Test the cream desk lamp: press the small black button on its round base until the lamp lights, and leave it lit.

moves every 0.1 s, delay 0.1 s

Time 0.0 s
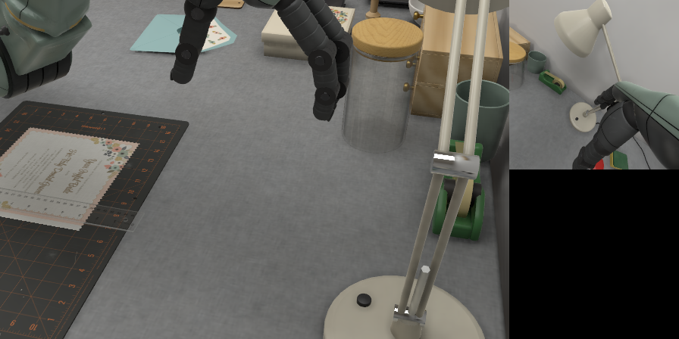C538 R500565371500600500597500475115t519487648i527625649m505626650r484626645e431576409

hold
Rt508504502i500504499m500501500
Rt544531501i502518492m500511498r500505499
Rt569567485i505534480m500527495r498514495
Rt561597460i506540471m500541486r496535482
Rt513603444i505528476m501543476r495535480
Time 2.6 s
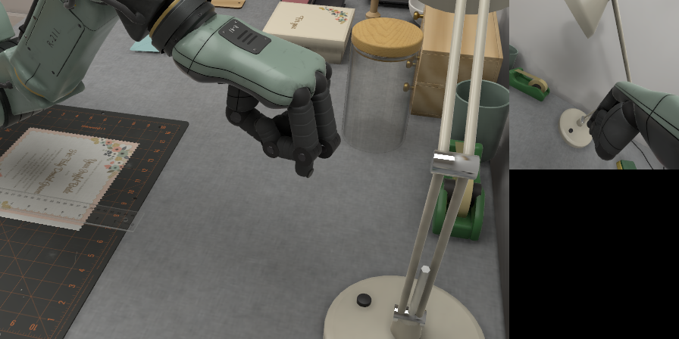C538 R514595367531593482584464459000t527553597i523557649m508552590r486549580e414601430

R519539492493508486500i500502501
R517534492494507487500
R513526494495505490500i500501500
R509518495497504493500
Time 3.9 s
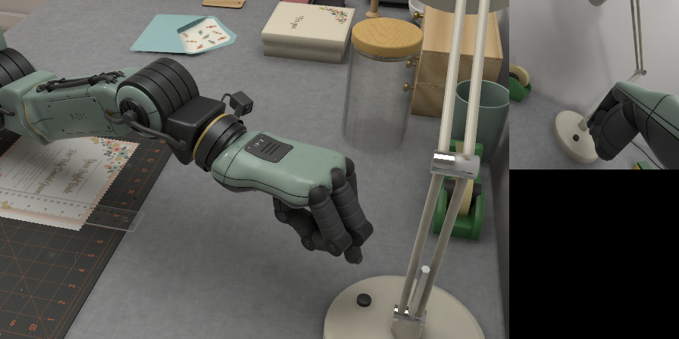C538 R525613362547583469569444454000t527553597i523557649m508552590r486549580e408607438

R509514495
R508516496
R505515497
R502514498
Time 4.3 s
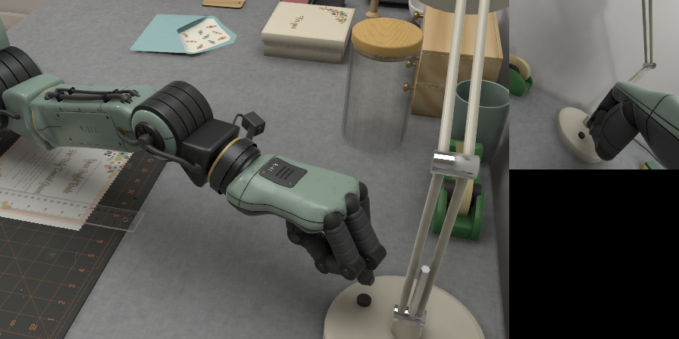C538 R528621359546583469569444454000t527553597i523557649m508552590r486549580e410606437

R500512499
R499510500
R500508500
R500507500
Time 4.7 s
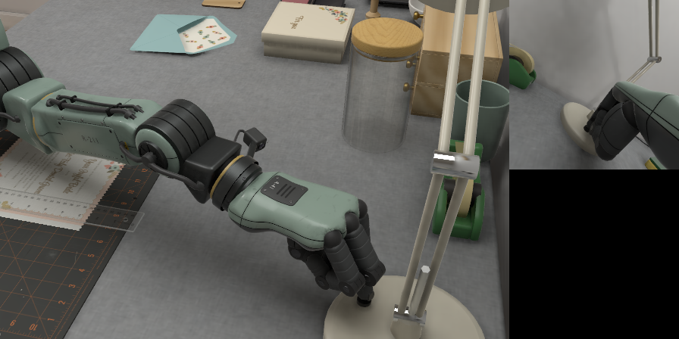C538 R528625359547583469569444454000t527553597i523557649m508552590r486549580e409606437

R500504501
Ri499502501
R500502500i499503501
Ri500501500
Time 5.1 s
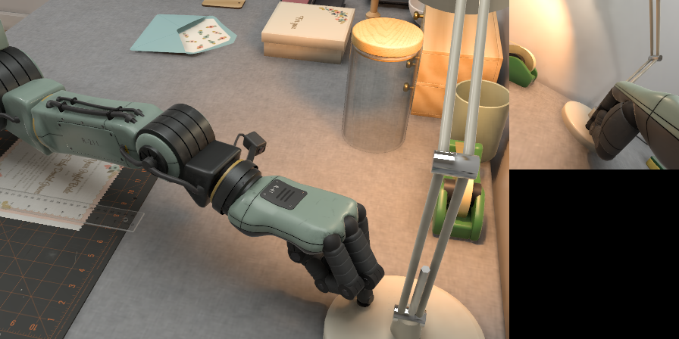C538 R528625359547583469569444454000t527553597i523559649m508552590r486549580e409606437

R500501500
R500495500i500499500
R500488500i500497499
R498478501i500498500
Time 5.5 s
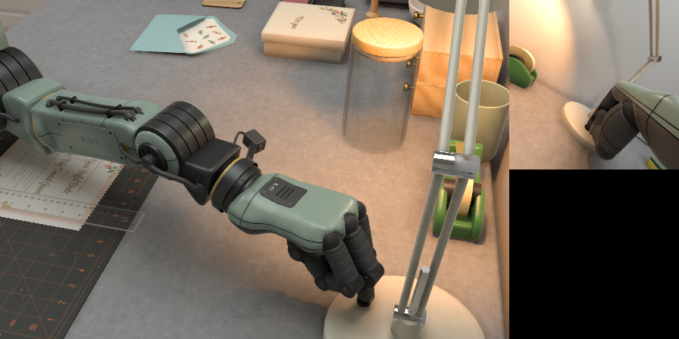C538 R528622360546583469569444454000t527553597i523557649m508552590r486549580e409606437

R495469504
R489464507
R485463510
R483468511i500501500
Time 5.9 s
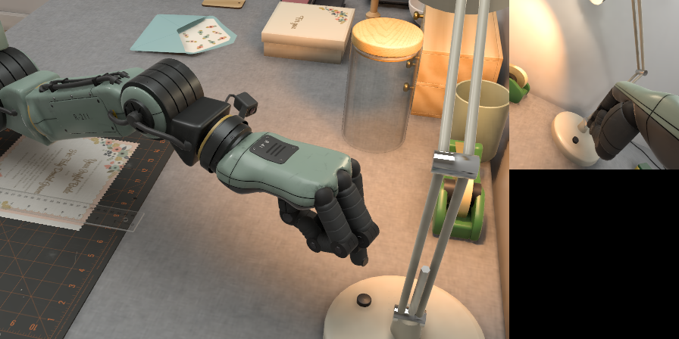C538 R523606363547583469569444454000t527553596i523557649m508552590r486549580e408607438

R482476512
R485484510
R490489507
R495495503
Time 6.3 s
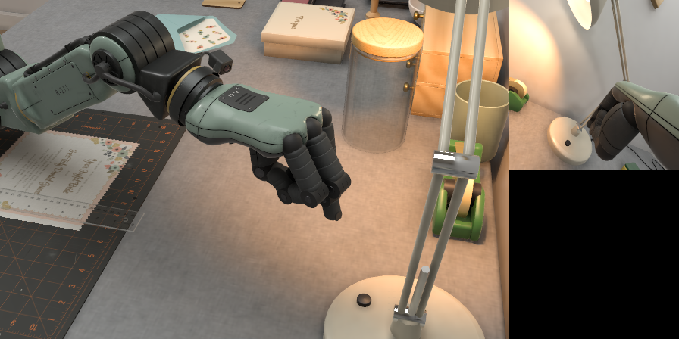C538 R517600367547583469569444454000t527553596i523557649m508552590r486549580e405609440

R498499501
hold
hold
hold
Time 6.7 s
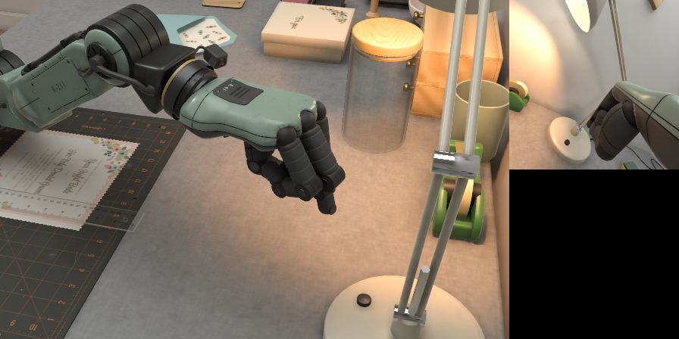C538 R517599367547583469569444454000t527553597i523557649m508552590r486549580e405609440

hold
hold
hold
hold
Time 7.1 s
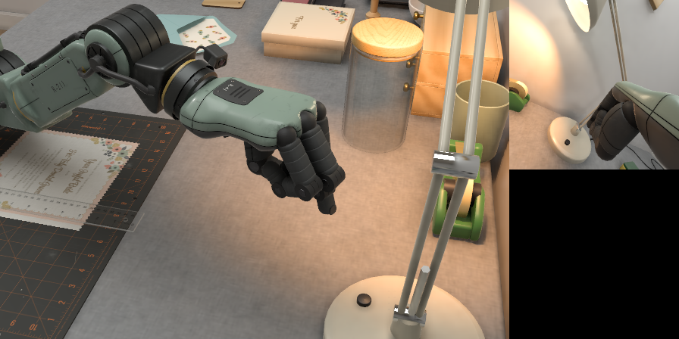C538 R517599367547583469569444454000t527553597i523557649m508552590r486549580e405609440

hold
hold
hold
hold
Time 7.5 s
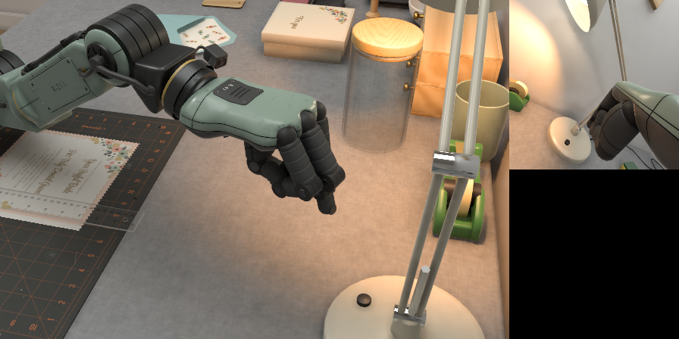C538 R517599367547583469569444454000t527553597i523557649m508552590r486549580e405609440

hold
hold
hold
hold
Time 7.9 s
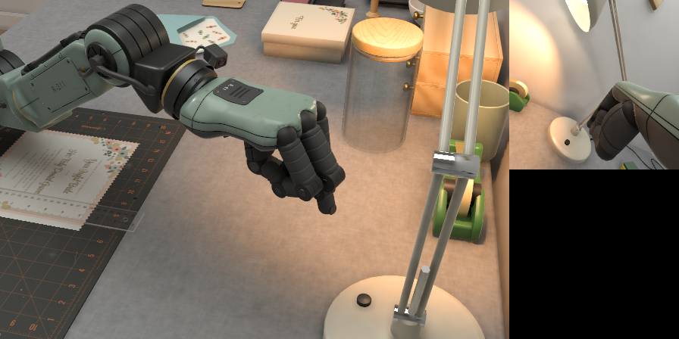C538 R517599367547583469569444454000t527553597i523557649m508552590r486549580e405609440

done
